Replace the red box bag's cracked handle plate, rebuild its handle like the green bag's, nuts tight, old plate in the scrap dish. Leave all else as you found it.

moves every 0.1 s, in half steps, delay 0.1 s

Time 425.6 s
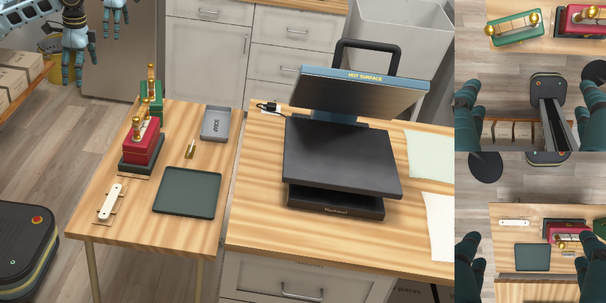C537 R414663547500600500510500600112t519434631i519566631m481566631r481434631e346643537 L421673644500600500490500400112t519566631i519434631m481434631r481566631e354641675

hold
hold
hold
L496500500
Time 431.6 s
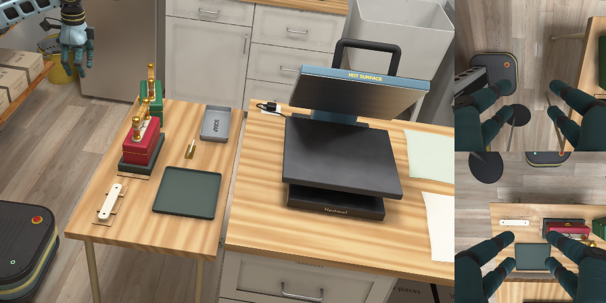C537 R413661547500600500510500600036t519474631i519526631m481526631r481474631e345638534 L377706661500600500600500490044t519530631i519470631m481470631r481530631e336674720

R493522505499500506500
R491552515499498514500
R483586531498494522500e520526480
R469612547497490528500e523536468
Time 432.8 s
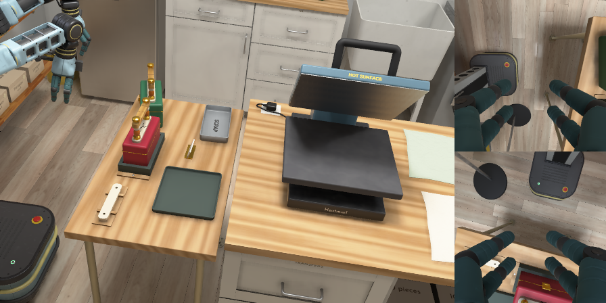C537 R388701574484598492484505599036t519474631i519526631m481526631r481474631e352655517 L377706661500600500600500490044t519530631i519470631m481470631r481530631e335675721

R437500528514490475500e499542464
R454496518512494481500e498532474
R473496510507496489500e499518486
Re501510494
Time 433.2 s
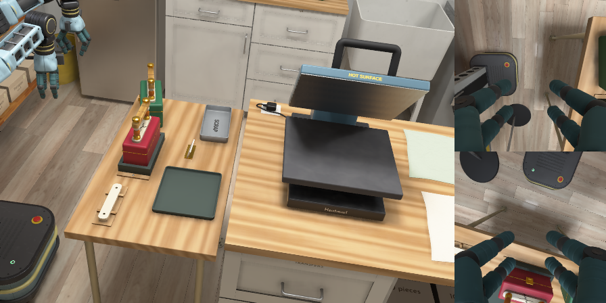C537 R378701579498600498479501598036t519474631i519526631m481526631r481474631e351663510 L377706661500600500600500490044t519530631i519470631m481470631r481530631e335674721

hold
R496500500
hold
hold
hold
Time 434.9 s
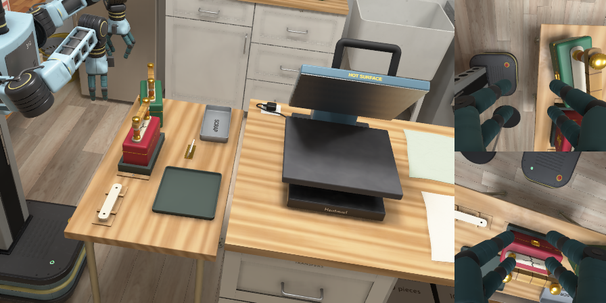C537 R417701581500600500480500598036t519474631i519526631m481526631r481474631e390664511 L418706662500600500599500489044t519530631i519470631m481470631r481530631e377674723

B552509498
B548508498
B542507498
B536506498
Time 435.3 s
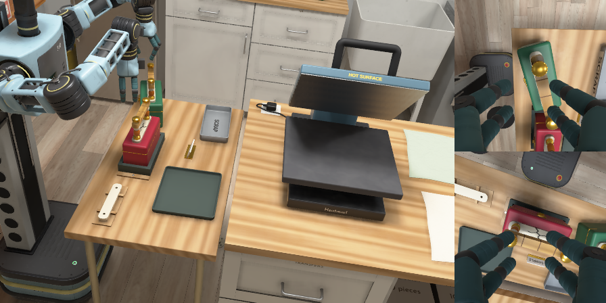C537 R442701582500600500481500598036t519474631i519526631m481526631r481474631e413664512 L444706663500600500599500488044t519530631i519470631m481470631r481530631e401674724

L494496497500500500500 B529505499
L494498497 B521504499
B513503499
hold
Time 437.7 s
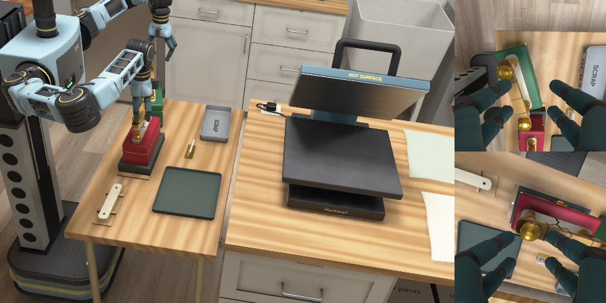C537 R451715574500600500481500598036t519474631i519526631m481526631r481474631e422667504 L457706663500600500599500488044t519530631i519470631m481470631r481530631e416674724

R498516500
hold
hold
hold
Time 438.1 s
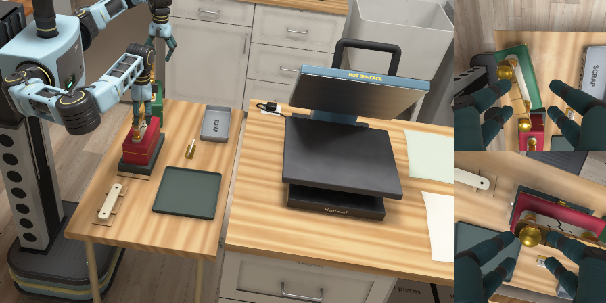C537 R451717574500600500481500598036t519474631i519526631m481526631r481474631e422669504 L457706663500600500599500488044t519530631i519470631m481470631r481530631e416674724

hold
hold
hold
R500498500
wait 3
R496498498
Rt500506500i500494500m500494500r500506500
R496500498t500512500i500488500m500488500r500512500
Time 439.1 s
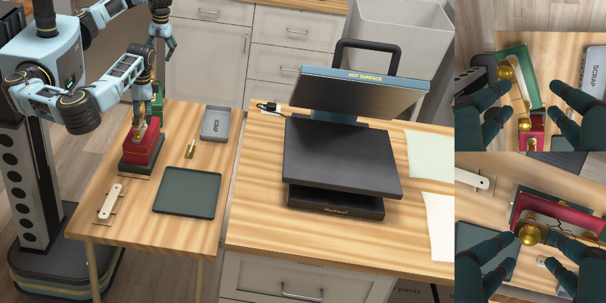C537 R452717574500600500481500598036t519474631i519526631m481526631r481474631e422669504 L457706663500600500599500488044t519530631i519470631m481470631r481530631e416674724

R496500498t500503499i500495499m500495499r500505499
Rt500510497i500485495m500485495r500515495
Rt500516493i500476489m500477489r500523489
Rt500521491i500469484m500471485r500529485
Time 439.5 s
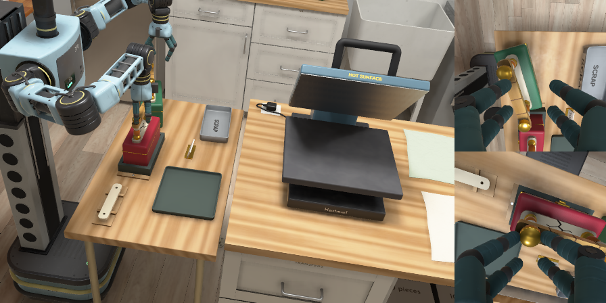C537 R451717574500600500481500598022t519481631i519519631m481517630r481483630e422669503 L457706663500600500599500488044t519530631i519470631m481470631r481530631e416674724

R498498500500498500500i500470485m500480489r500520489
R498498502500482500500t500520491i500469484m500484491r500516491
R495496506500464500500
R493496507500450500500
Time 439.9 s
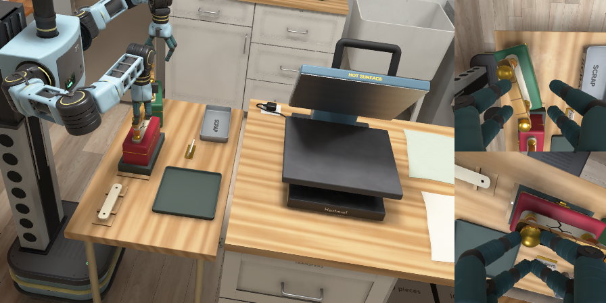C537 R451718574500600500475500597018t519483630i519518630m481505626r481495626e422669504 L457706663500600500599500488044t519530631i519470631m481470631r481530631e416674724

R493496507500444500500
R493496507500440500500
R491496507500440500500
R491496507500440500500
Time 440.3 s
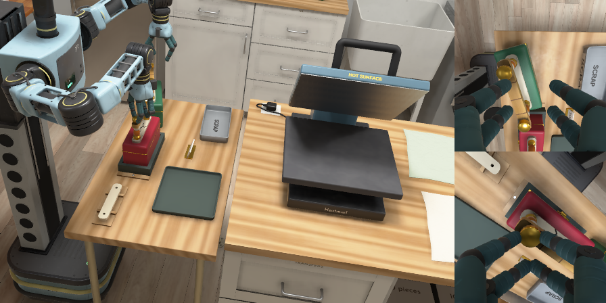C537 R451718576500600500445500583018t519483630i519517630m481505626r481495626e423670504 L457706663500600500599500488044t519530631i519470631m481470631r481530631e416674724

R491496505500440500500
R489496505500442500500
R489496505500448500500
R492496503500464500500
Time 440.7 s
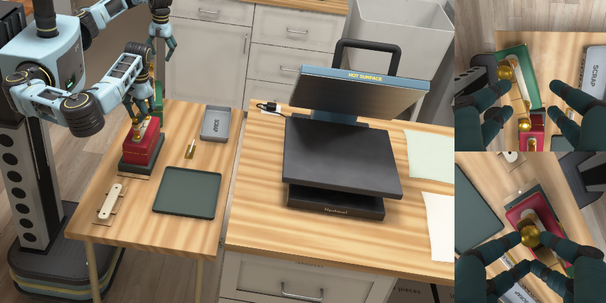C537 R450718577500600500419500559018t519483630i519517630m481505626r481495626e424671505 L457706663500600500599500488044t519530631i519470631m481470631r481530631e416674724

hold
hold
hold
hold
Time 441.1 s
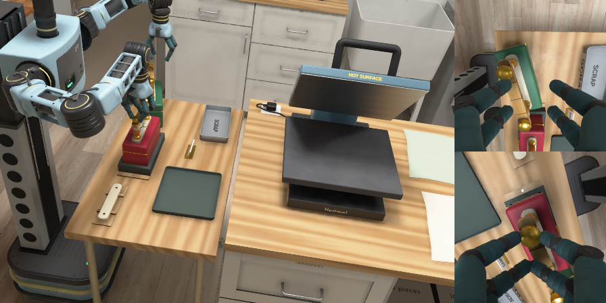C537 R449718577500600500413500549018t519483630i519517630m481505626r481495626e424672505 L457706663500600500599500488044t519530631i519470631m481470631r481530631e416674724

hold
hold
hold
R496494500
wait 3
R492496499500462500500t500518493i500472486m500486493r500514493
R486496501500422500500t500517493i500473487m500488494r500512494e502502502
R480496502500386500500t500516494i500475488m500489495r500511495e502504502
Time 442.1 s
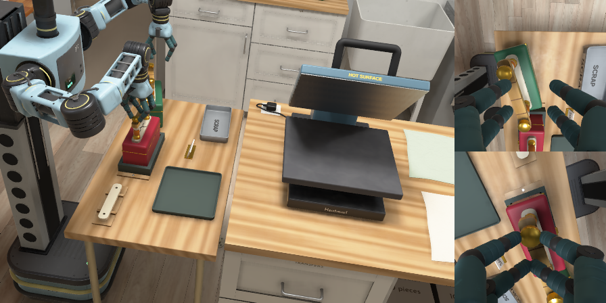C537 R449717577500600500410500544018t519483630i519517630m481505626r481495626e424672505 L457706663500600500599500488044t519530631i519470631m481470631r481530631e416674724

R476496500498368500500t500515494i500475489
R474496496498360500500i500476489m500490495r500510495
R475496490500358500500
R479496486500356500500t500514495
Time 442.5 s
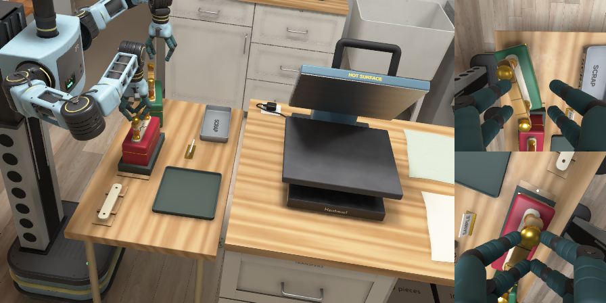C537 R445717577500600500404500473018t519483630i519518631m481506626r481494626e424674505 L457706663500600500599500488044t519530631i519470631m481470631r481530631e416674724

R482496482500356500500
R486496479498356500500
R490496477500356498500i500477490m500491496r500509496
R494496475500356500500e487510485
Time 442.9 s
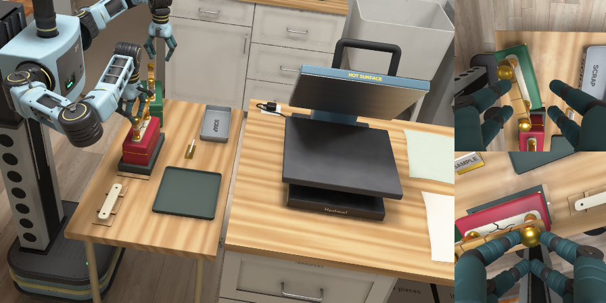C537 R442717574500600500469500405019t519483630i519518631m481506626r481494626e423677502 L457706663500600500599500488044t519530631i519470631m481470631r481530631e416674724

R498496476500356500500
R504496478500356498500
R508496481500356498500i501477490e489498489
R514496483500356498500e491492491
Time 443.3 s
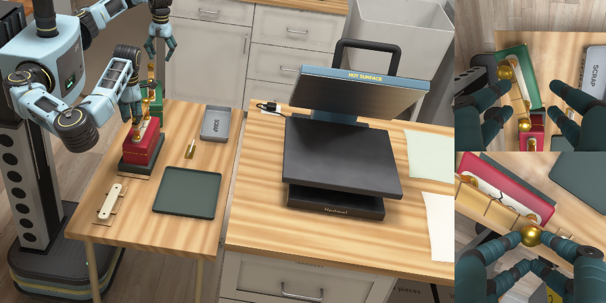C537 R443717571500600501552501414019t519483630i519518631m481506627r481494627e421680500 L457706663500600500599500488044t519530631i519470631m481470631r481530631e416674724

R517496486498356498500e495496493
R519496492500356498500i501477489e500502500
R520498496500356500500
R520496502500356500500e507500507
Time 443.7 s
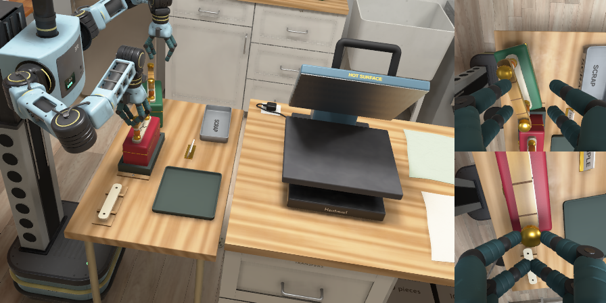C537 R446717568500600500599500484019t519483630i519518631m481506627r481494627e420679498 L457706663500600500599500488044t519530631i519470631m481470631r481530631e416674724

R520496506500358500500e507492507
R515496509500366498500e509492511
R513496511500382498500t499510497i501482493m500493497r500507497e509498509
R507498509500420500500t500503499i500494498m500498499r500502499
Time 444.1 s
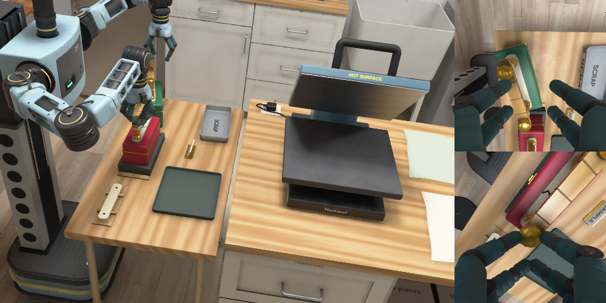C537 R450717569500600500578500562018t519483630i519518631m481506627r481494627e421679500 L457706663500600500599500488044t519530631i519470631m481470631r481530631e416674724

R502498504500458500500t500499500i500501500m500501500r500499500
Rt500497500i500503500m500503500r500497500
Rt500496500i500505500m500505500r500495500
Rt500492500i500509500m500514502r500486502
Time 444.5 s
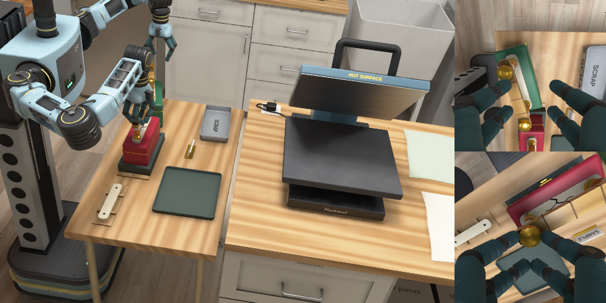C537 R450717570500600500559500581024t519480631i519520631m481508627r481492627e422679501 L457706663500600500599500488044t519530631i519470631m481470631r481530631e416674724

Rt500494500i500506500m500515503r500485503
Rt500497500i500503500m500513503r500487503
Rm500508502r500492502
hold
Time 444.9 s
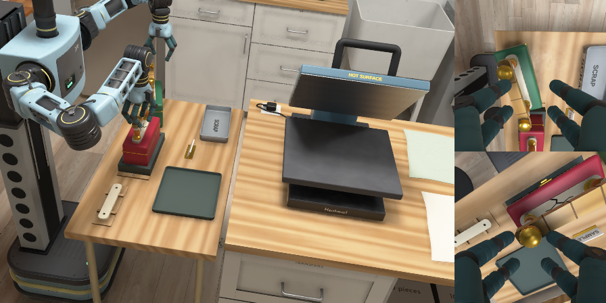C537 R450717570500600500559500581036t519474631i519527631m481522630r481478630e422679501 L457706663500600500599500488044t519530631i519470631m481470631r481530631e416675724

R498498498500506500500
R494492495500538500500
R489486491500574500500m500501500r500499500
R483488488500610500500
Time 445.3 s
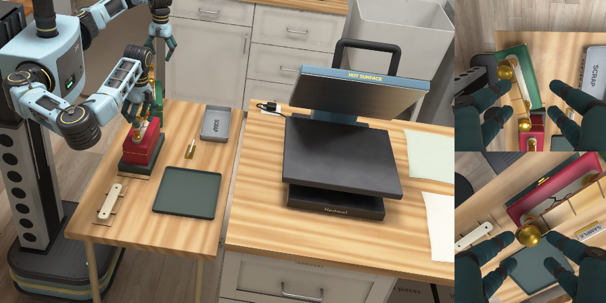C537 R450716570500600500569500573036t519474631i519527631m481525631r481475631e422679501 L457706663500600500599500488044t519530631i519470631m481470631r481530631e416675724

R479492488500630500500
R476498494500640500500e487484489
R474498498500644500500e487482489
R476500504500648500500e492482495
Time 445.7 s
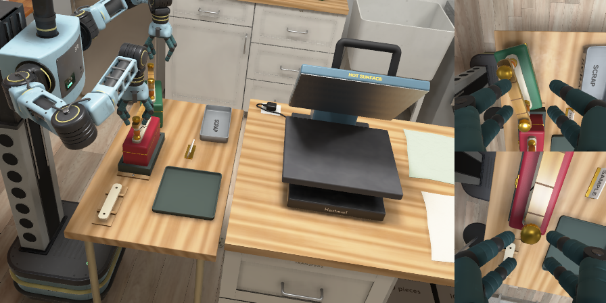C537 R447715568500600500600500505036t519474631i519527631m481526631r481474631e420677499 L457706663500600500599500488044t519530631i519470631m481470631r481530631e416674724

R477498508500648500500e494480497
R479498512500648500500
R480500516500646500500
R486500519500646500500
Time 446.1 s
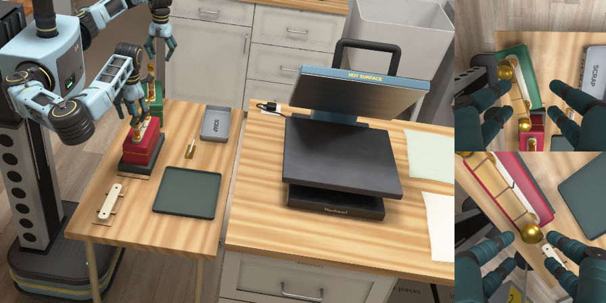C537 R444715570500600500574500433036t519474631i519527631m481526631r481474631e419673499 L457706663500600500599500488044t519530631i519470631m481470631r481530631e416674724

R490500521500646500500
R496498522500648500500
R500498522500648500500e508474517
R506498521500648498500e506472517
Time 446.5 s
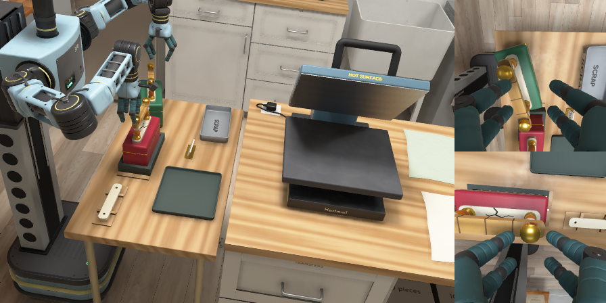C537 R442715574499600500485500401036t519474631i519527631m481526631r481474631e420671501 L457706663500600500599500488044t519530631i519470631m481470631r481530631e416674724

R510498519500646498500e506472517
R515500515500646500500e505474514
R517500510500646500500e505478514
R520500506500646500500e501480510
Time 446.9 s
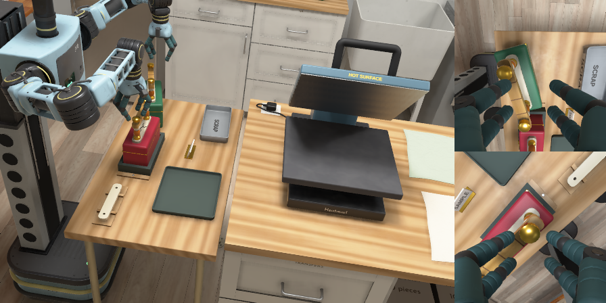C537 R444715577500600500414500449036t519474631i519527631m481526631r481474631e421666504 L457706663500600500599500488044t519530631i519470631m481470631r481530631e416674724

R520498500500648498500
R520498496500648498500
R519498492500646500500
R517500488500646500500
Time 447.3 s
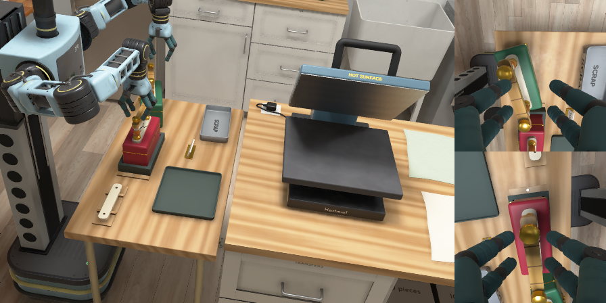C537 R448715577500600500406500535036t519474631i519527631m481526631r481474631e421662506 L457706663500600500599500488044t519530631i519470631m481470631r481530631e416674724

R516504483500644500500
R510508481500636500500e487484493
R506508480500620498500e485484493
R501506486500582498500e488488495
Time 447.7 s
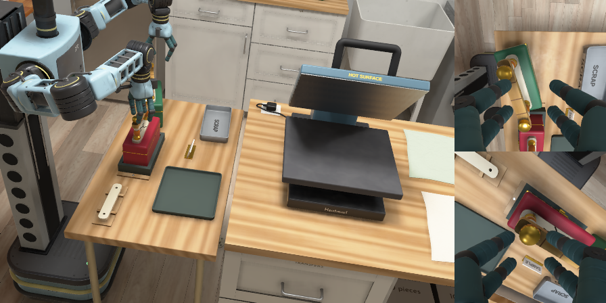C537 R451716575500600500455500589036t519474631i519527631m481526631r481474631e420660505 L457706663500600500599500488044t519530631i519470631m481470631r481530631e416674724

hold
R498502498500514500500
hold
hold
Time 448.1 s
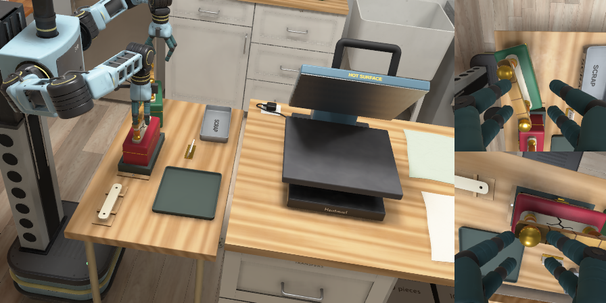C537 R451717573500600500490500599036t519474631i519527631m481526631r481474631e418658504 L457706663500600500599500488044t519530631i519470631m481470631r481530631e416675724

hold
hold
hold
R498500498
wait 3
R496502498t500505500i500494500m500495500r500505500
Rt500511500i500488500m500489500r500511500
Rt500509500i500491500m500492500r500508500
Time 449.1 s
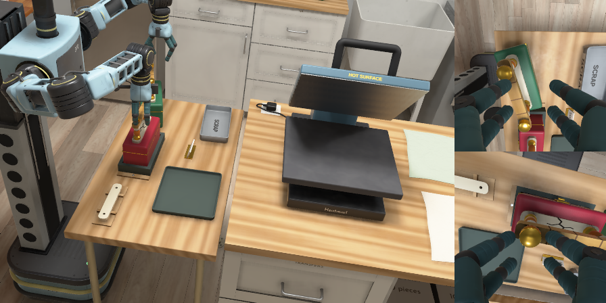C537 R451717573500600500490500599031t519477631i519524631m481524631r481476631e418658504 L457706663500600500599500488044t519530631i519470631m481470631r481530631e416675724

Rt500504499i500493498m500494498r500506498
Rt500507497i500486495m500488496r500512496
Rt500513494i500478490m500481491r500519491
R498498500500494500500
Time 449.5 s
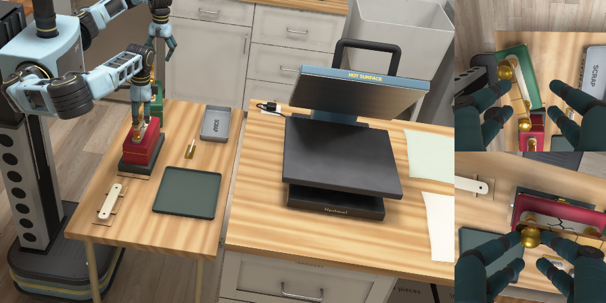C537 R451718573500600500490500599019t519483630i519518631m481512629r481488629e418658504 L457706663500600500599500488044t519530631i519470631m481470631r481530631e416675724

R497498506500462500500t500514495i500477491m500488495r500512495
R495498512500422500500i500477490
R491498515500388500500
R486498517500368500500
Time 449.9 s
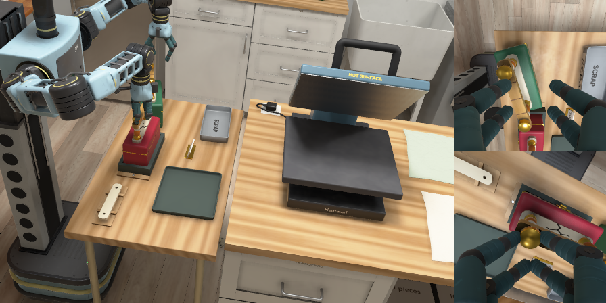C537 R451718575500600500462500593018t519483630i519517631m481506626r481494626e419659505 L457706663500600500599500488044t519530631i519470631m481470631r481530631e416675724

R481498514500358500500
R477498512500354500500e508514501
R475498508500354500500
R474498504500354500500
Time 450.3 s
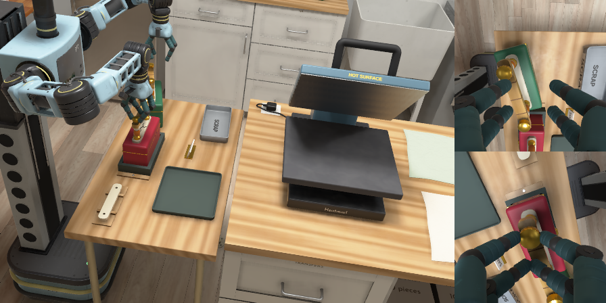C537 R448718577500600500406500533018t519483630i519517631m481506627r481494627e421663505 L457706663500600500599500488044t519530631i519470631m481470631r481530631e416675724

R474498498500354500500
R475498492500354500500
R477498488500354500500e494518483
R479498484500354500500
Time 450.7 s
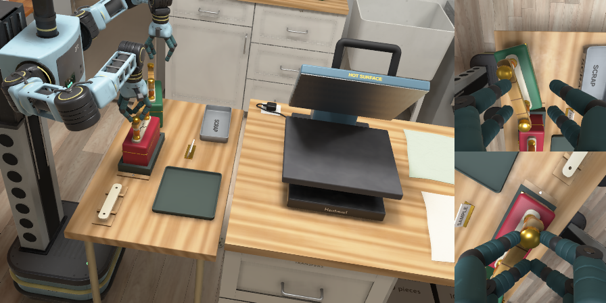C537 R444718577500600500414500449018t519483630i519517631m481506627r481494627e422666504 L457706663500600500599500488044t519530631i519470631m481470631r481530631e416675724

R484498480500354500500
R488498477500354500500
R494498475500354500500
R498498476500354500500e490518483
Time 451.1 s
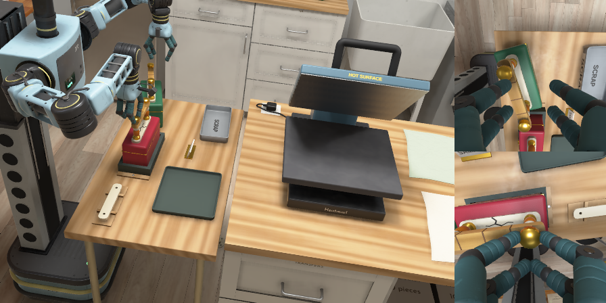C537 R442718574500600500474500403018t519483630i519517631m481506627r481494627e420670501 L457706663500600500599500488044t519530631i519470631m481470631r481530631e416674724

R504498476500354498500e489516485
R508498479500352498500e493516489
R514498481500352498500e497518494
R516498483500354500500e500516498
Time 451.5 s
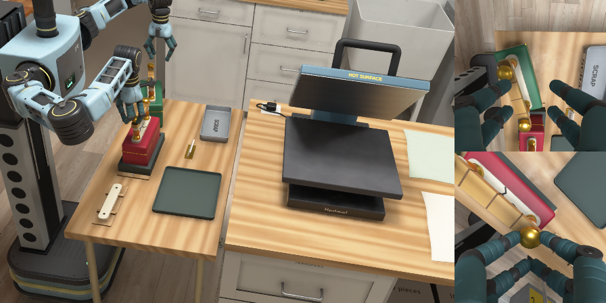C537 R443718570500600500567500426018t519483630i519517631m481506627r481494627e419673498 L457706663500600500599500488044t519530631i519470631m481470631r481530631e416674724

R519498490500354500500e504516500
R521498494500354500500e508514505
R520498498500354498500e511516509
R520498504500354498500e513512511
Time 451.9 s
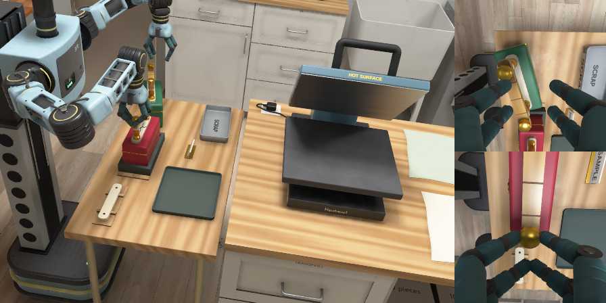C537 R447718568499600500600501504018t519483630i519517631m481506627r481494627e419676498 L457706663500600500599500488044t519530631i519470631m481470631r481530631e416674724

R517498508500364498500e513510511
R515498509500380500500t500511496i500483494m500493497r500507497e513508511
R509498507500420500500t500504499i500494498m500498499r500502499
R504498502500458500500t500499500i500501500m500501500r500499500
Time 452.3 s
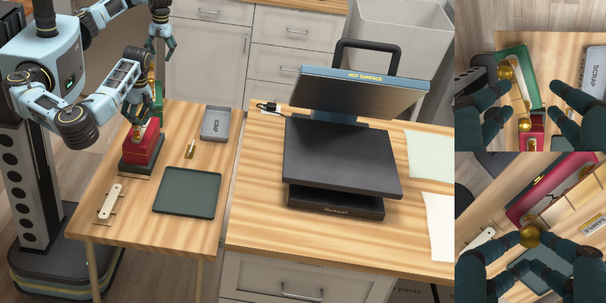C537 R450718570500600500568500573018t519483630i519517631m481506627r481494627e421678500 L457706663500600500599500488044t519530631i519470631m481470631r481530631e416674724

R500500500t500497500i500503500m500503500r500497500
Rt500495500i500505500m500505500r500495500
Rt499491500i500508500m500513502r500487502
Rt499494500i500506500m500515503r500485503
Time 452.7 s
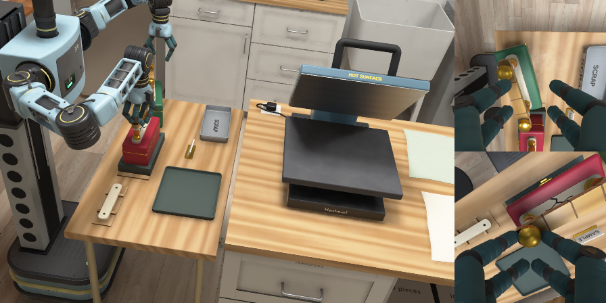C537 R451718570500600500559500581025t519479631i519520631m481509627r481491627e422678501 L457706663500600500599500488044t519530631i519470631m481470631r481530631e416675724

Rm500513503r500487503
R496498498500506500500i500501500m500508502r500492502
R492492495500534500500t500501500m500505501r500495501
R489488491500568500500r500497501
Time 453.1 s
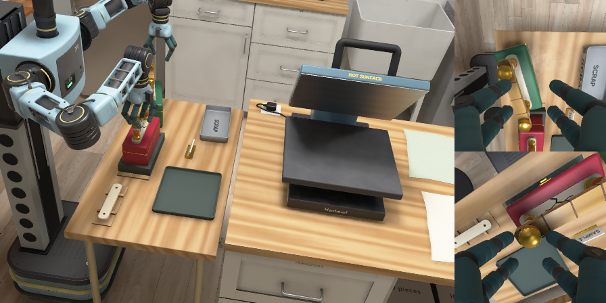C537 R450717570500600500561500579036t518473631i519526631m481524630r481476630e422678501 L457706663500600500599500488044t519530631i519470631m481470631r481530631e416675724

R485488491500600500500
R481494490500620500500
R478498494500632500500e487484489
R476500496500636500500
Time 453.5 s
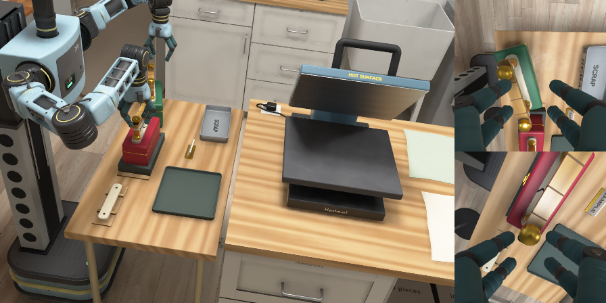C537 R448716569500600500592500540035t518474631i519526631m481525631r481474631e420677499 L457706663500600500599500488044t519530631i519470631m481470631r481530631e416675724

R476498500500638500500
R478498504500636500500
R479498510500636500500
R481500512500636500500e500480504
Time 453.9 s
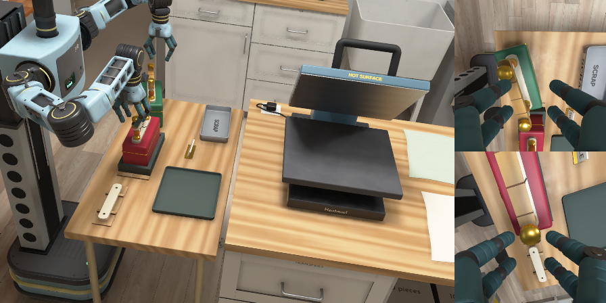C537 R444716569500600500587500451035t518474631i519526631m481526631r481474631e418674498 L457706663500600500599500488044t519530631i519470631m481470631r481530631e416674724

R484500517500638500500e503478508
R488498519500638500500e505478511
R492498521500638500500e509478515
R496498522500638500500e509478515
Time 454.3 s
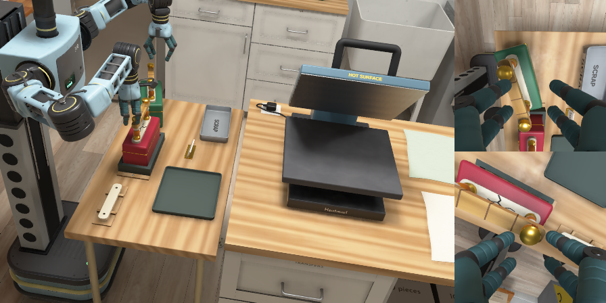C537 R442716572500600500523500403035t518474631i519526631m481526631r481474631e419671499 L457706663500600500599500488044t519530631i519470631m481470631r481530631e416674724

R502500520500638500500e508476517
R506500519500636500500
R510500517502636500500
R513498513500636498500
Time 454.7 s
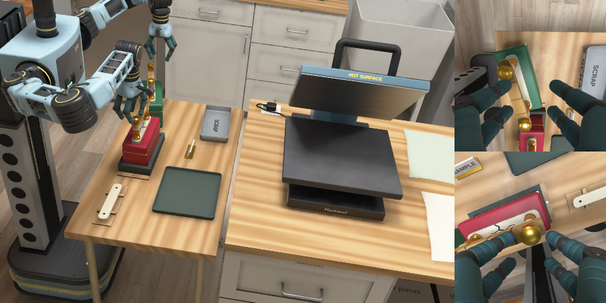C537 R443716575500600500444500417035t518474631i519526631m481526631r481474631e420667502 L457706663500600500599500488044t519530631i519470631m481470631r481530631e416674724

R515498509500638498500
R518498506500638500500
R518500504500638500500e499478510
R520500500500636500500e497478508
